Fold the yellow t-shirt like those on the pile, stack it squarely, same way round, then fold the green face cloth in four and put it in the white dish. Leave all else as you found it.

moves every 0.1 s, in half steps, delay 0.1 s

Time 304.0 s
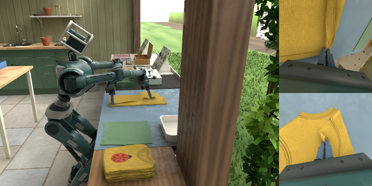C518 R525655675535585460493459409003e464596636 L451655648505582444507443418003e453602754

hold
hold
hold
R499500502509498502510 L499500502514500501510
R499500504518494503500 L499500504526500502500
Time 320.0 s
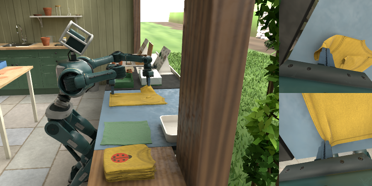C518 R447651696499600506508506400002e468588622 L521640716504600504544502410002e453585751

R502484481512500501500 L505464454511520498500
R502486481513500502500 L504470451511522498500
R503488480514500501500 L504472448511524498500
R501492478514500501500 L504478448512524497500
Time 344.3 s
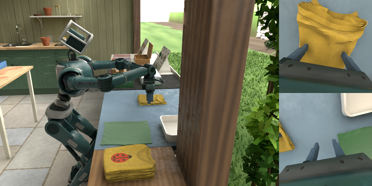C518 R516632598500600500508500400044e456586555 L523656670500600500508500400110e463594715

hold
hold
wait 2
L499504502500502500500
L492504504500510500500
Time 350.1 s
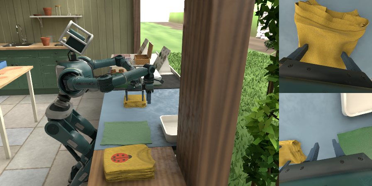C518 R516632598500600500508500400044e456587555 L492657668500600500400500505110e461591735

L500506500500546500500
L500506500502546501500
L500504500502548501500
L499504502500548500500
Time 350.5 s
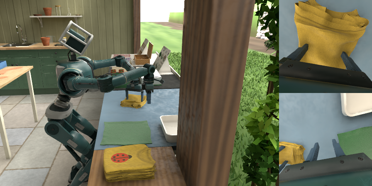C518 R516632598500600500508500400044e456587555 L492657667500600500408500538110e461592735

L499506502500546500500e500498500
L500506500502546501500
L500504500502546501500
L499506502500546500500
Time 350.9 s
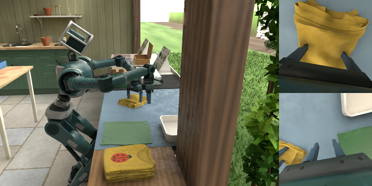C518 R516632598500600500508500400044e456587555 L492657667500600500428500570110e461592735

L499506502500548500500
L500504500502548501500
L500504500502546501500
L500506500500546500500e500500500
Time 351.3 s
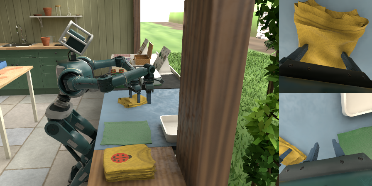C518 R516632598500600500508500400044e456587555 L492657667500600500452500588110e461593735

L499506502500548500500
L499504502502546501500
L500506500502544501500
L500506500502528501500
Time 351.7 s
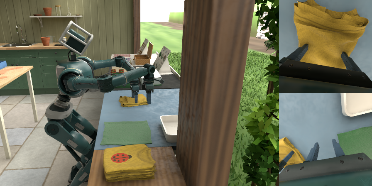C518 R516632598500600500508500400044e456587555 L492657667500600500487500599110e461593735

hold
hold
L499504502500502500500
hold
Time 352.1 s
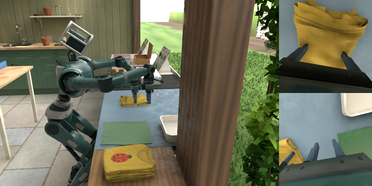C518 R516632598500600500508500400044e456587555 L492657667500600500491500600110e461593735

hold
hold
R496500502500510500503 L499488502502498501500
R494500505500522500500 L499470502502496501500
R490500507500526500500 L500462500500494500500
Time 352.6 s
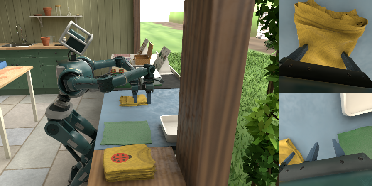C518 R516632598500600500503500400047e455587555 L492655668500600500490500599110e461592735

R486500509500528500500 L499466502500492500490
R482500514502530501500 L498470506500482500460e495476506
R477502518502532501500 L496474512497472500460
R470502523504534501500 L491478518497468500460
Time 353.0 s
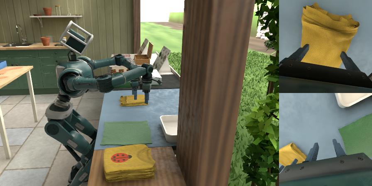C518 R513632600500600501484501401047e455587554 L492648668500600500482500598100e460589736

R467502528504534501500 L488478523497466500460
R463502532504534501500 L483478530497466500465
R461502536506534502500 L481480536496466502500
R460502537506534502500 L480482537496466502500
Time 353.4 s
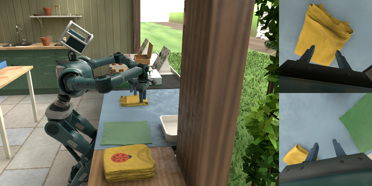C518 R506633606500600504459503409047e453587552 L489643673500600498458502591064e457586742

R457504540503534502500e497494498 L480482537497466500500
R456504542503534502500e499488502 L477486538497468500500
R455504544504534501500e498496499 L475488536497468500500
R456506542506534502500e500500500 L474488531497466500500
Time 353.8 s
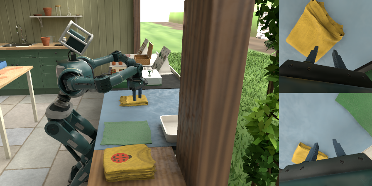C518 R496634616501600507435506424047e452586551 L484639682501600495435505575047e451584754

R459506542506534502500 L476490525496466502500
R462506541504534501500 L478494516496466502500
R464504538504534501500 L480498510497466500500e484488518
R465506536504530501500 L479500504496466499500
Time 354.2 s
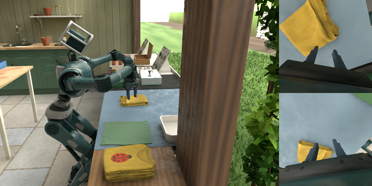C518 R488635624502599510420508441047e453586552 L479637687502600492419506558047e448583759

R465508536504524501500 L478502499496466499500
R466510539504522501500 L478506493496464499500
R467512538504522501500 L477508490495464496500
R467514538503522500500 L476510489495464496500
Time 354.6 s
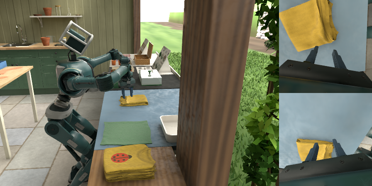C518 R480636632504599512410509458047e455585554 L475638687505599490407508535047e445582762

R468516539503522500500 L476510489496464499500
R471518536504522498500 L480512487494464498500
R474518531504522498500e511494518 L481514488494464498500
R481518526506522499500 L486516489494464498500
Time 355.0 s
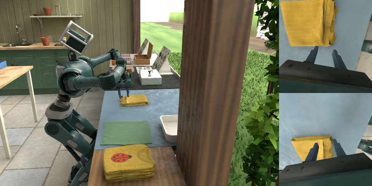C518 R473640641508599514403511476047e458585560 L469641684511599488401511505047e445582763

R486520522504520501500 L487518490496466499500
R489524514502512501500 L490520490498480499500e507498490
R492526511500504500500 L493524492498494499500
R497530508 L496528492
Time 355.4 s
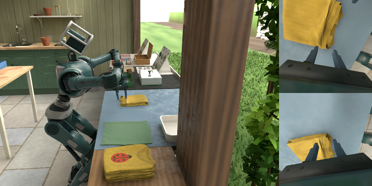C518 R470644645509598515401511488047e460585562 L467644682514598488402512485047e446582762

R498530506 L498530493
R499518502 L498520496
hold
R500500500 L500500500
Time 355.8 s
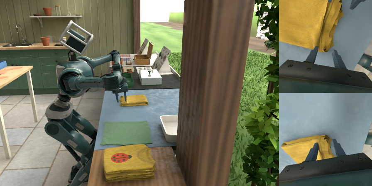C518 R469650647510598515401512488047e461588563 L466650680514598488402512485047e447585761

hold
R500502500 L502502501
R500508500 L500508500
R502516501 L501516498
R502520501 L501520498
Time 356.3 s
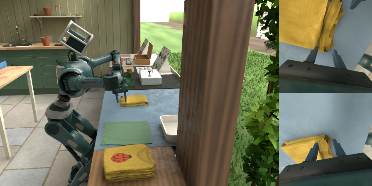C518 R469651647510598515401511488047e462589564 L466651680514598488402512485047e448586760

R502520501 L501520498
R500518500 L500520497
R500518500 L500520497
R502520501 L501520498
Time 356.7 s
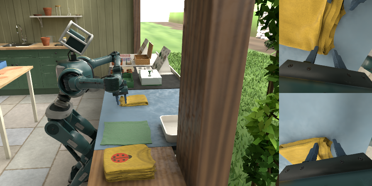C518 R469655647510598515401512488047e462591564 L466655680514598488402512485047e449588760

R500518503 L500518500
R500510500 L500512500
R500504500500500500496 L500506500500500500495
R503504500 L502504501
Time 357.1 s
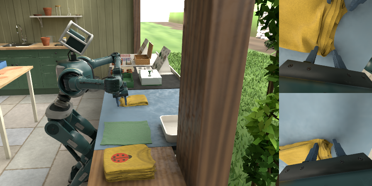C518 R469657647510598515401512488047e462592564 L466658680514598488402512485047e449589760

R504504501501500498493 L504504501501500498490
R503504500
R503504500500500497494 L503506500501500498496
R504504501 L504504501
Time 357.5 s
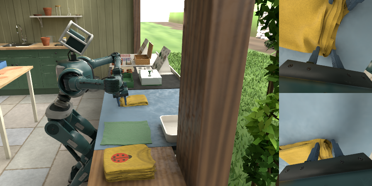C518 R470658647511598516402513488039e462592564 L467658680516598488402514485038e449589759

R503504500500502500496 L503504502500498500495
R504504501501502498500 L504506501500498497500
R504506501501500498495 L504506501500500497495
R504506501500500497500
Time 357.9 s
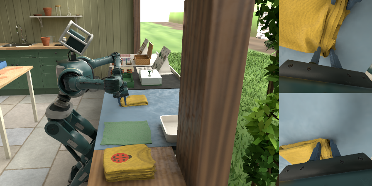C518 R471657647514598516402516489029e462592564 L468658680518598489403516484029e449589759

R503506500498500499496 L503506502500500500495
R504506501500500500500 L506506502501500498500
R504506501501500498495 L504506501501500498495
R506506499 L504506501
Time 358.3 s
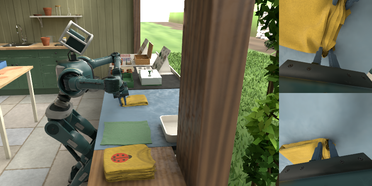C518 R472657647516597516402518489021e462592564 L469658680520597489403519485021e449589759

R503506500500500500495 L503508502500498500495
R506506499498500499500 L506508502501498498500e501496498
R506508499500500497493 L504508501501500498493
R503508500500502500493 L503508502500500500493
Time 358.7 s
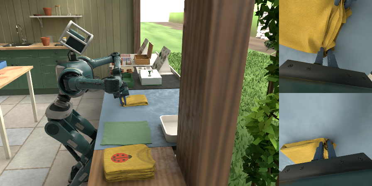C518 R473657647519597516403521489010e462592564 L470657680523597489404521484011e449588759

L503508502500500500495
L502510501500500500495
hold
hold
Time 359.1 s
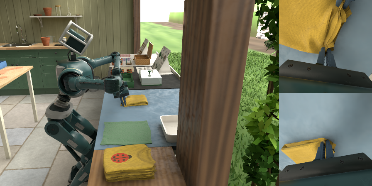C518 R474657647519597516403521490006e462592564 L470657680524597489404522484007e449588759

hold
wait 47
R503496500 L503498502
R503486500 L503486502
R506478499500500500490e497482498 L504480501
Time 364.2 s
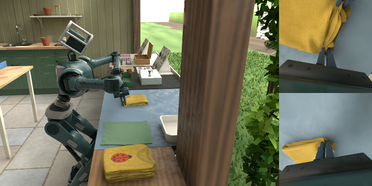C518 R474656647518597516403520490005e462592564 L471656680523597489404521484007e449588759

R506474499e497480498 L504476501
R504474501e498486499 L504474501
R504476501e498488499 L504474501
R502486501e499490502 L503484500
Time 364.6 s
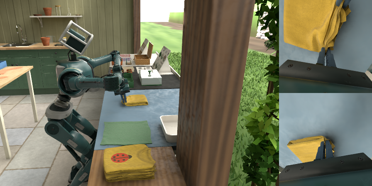C518 R475651648519597516403520490004e462589564 L471651681523597489404521484006e448585760

hold
R500500500
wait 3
R500502500
R500504500
hold
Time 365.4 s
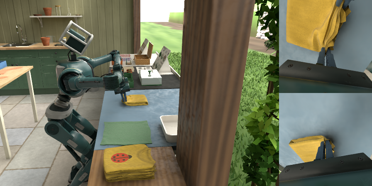C518 R475650648519597516403520490004e462587564 L472650681523597489404521484006e448584760

hold
hold
R503482500 L502482501500500503500
R506464499500498503500 L503464500
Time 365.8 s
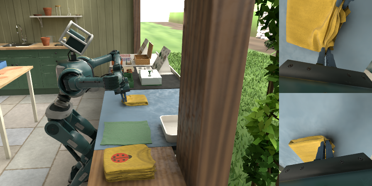C518 R475650648518597516403520490004e462588564 L472649681523597489403521484006e448584760

R507456500499498504500 L503458500500500503500
R507458500499500504500 L502460501499500504500
R506458502 L502458501499500504500
R504460501499500502500 L502458501
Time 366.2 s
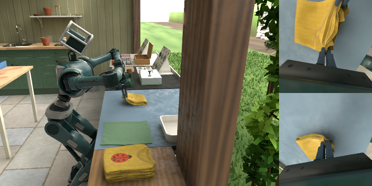C518 R476640648516597516402518489004e461584564 L472640681520597489403518484006e447581760

R502460501499500504500 L501460498500502503500e494478498
R502460501 L503460500499502504500e494478498
R503458500500498503500 L500460500499500504500
R501460498499498504500 L500460500500500503500
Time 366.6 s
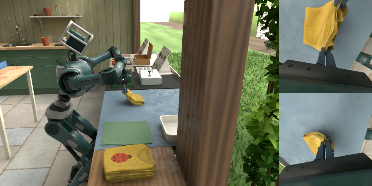C518 R477631648514598516402516489004e460580564 L473631681517598488402516485006e446577760

R502462501 L500462500500500503500
R502460501498500503500 L500460500499500504500
R500460500499500504500 L500460500499500504500
R500460500 L500460500
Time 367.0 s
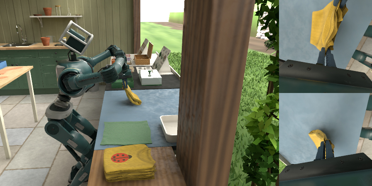C518 R477622648510598516401512488004e460576566 L473621681514598488402513485006e444573759

R500462500499498504500 L498462499500500503500
R499462502e495478506 L497462500499498504500
R497462500499496504500 L497462500498498506500
R496464499499496504500 L494464501499498504500
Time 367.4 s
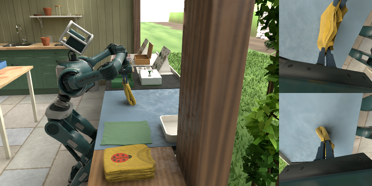C518 R477613648507599515401510487004e459572567 L472613681512599487402510484006e444570758

R498478499 L496478499e494486498
Le497492498
hold
hold
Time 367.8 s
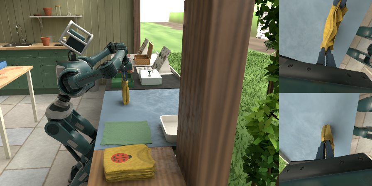C518 R477610648506599515401508486004e458571567 L472610681511599488402509483006e443568758

hold
L500500500
hold
hold
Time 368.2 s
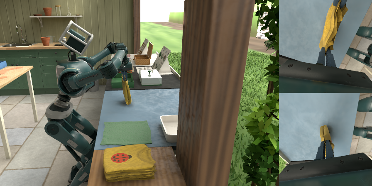C518 R477610648506599515401509486004e458571567 L472610681511599488402509483006e443568758

hold
R494482501499498502500 L494482501500500503500
R490464500499498504500 L487464500499498504500
R487456500498498506500 L483456500499498504500
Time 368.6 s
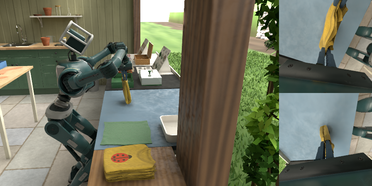C518 R476608648505599515401508485004e458571568 L471608681510599487402508483006e443567757

R487458500499496504500 L484458498499498504500
R489458502499496504500 L486458499499498504500
R488458499499496504500 L484458498499498504500e490478493
R488458499499496504500 L483458500501498506500e490476493
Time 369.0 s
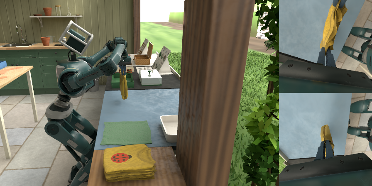C518 R473597648501599514402504482004e457566570 L467597680507599487402504481006e441562756

R488458499499496504500 L484460501501498506500e492480494
R489458502498496506500 L486460499499498504500
R489462502 L486462499499498504500
R493476500 L490476500
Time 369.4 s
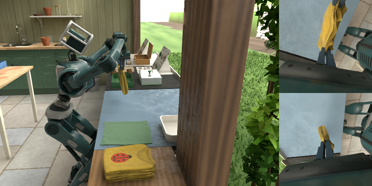C518 R471589648498599514402500480004e457563572 L465589680504599487402501480006e440559755

hold
L500500500
hold
hold
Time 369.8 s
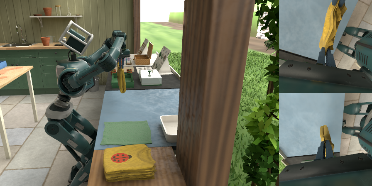C518 R471587648498599514402500480004e456562573 L464587680503599487402500480006e439558754

hold
hold
hold
hold
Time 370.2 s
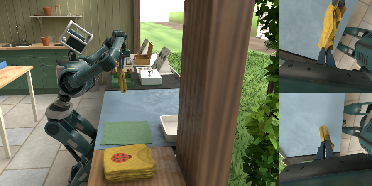C518 R471588648498599514402500480004e456562573 L464587680503599487402500480006e439558754

hold
hold
B499499500
B499497500
